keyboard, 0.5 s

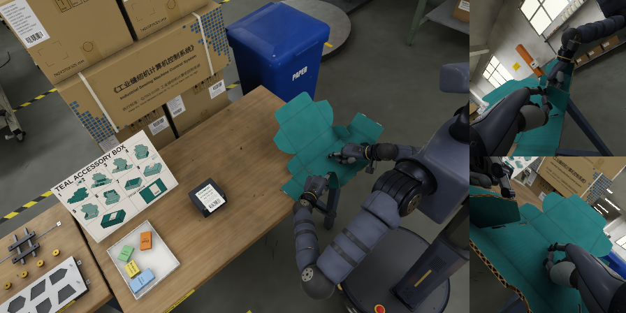R 309 1258 874, -24 96 15, -79 -28 54, 0, tips 33 78 94, 29 114 120, 6 40 64, -10 38 59, -22 38 54. L 194 1209 724, 25 87 42, -39 49 -78, 0, tips 32 -78 95, 29 -110 121, 6 -40 64, -10 -37 58, -22 -37 54. Base. Camera 2047, -11 79 60, 99 14 0

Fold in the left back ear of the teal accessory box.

R> index 0 -3 1 L> a104 f10 w11 k7 e4 l4
